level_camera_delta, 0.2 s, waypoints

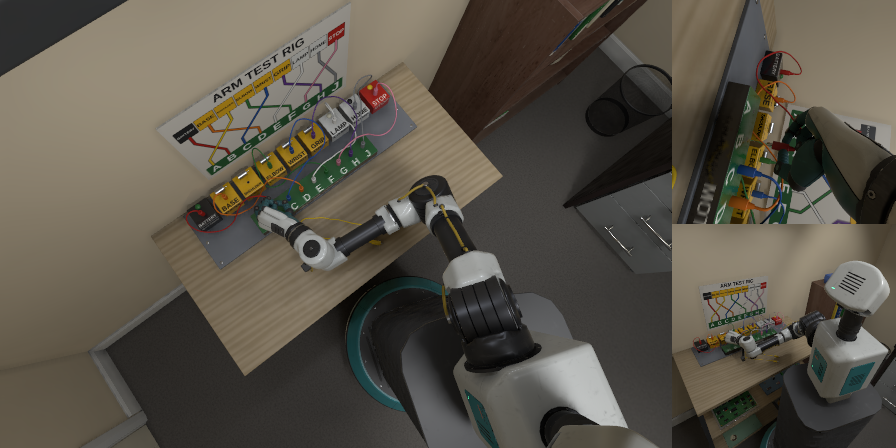R -164 997 264, -11 48 87, -99 -12 -6, 2, tips 17 35 107, 19 57 108, 7 45 62, -11 44 56, -22 42 51. Base. Camera 1096, 1 98 19, 100 -1 0

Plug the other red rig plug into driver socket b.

R499521499501501502498t501506497i501496498m500499500r500500500l500500500 B500500500
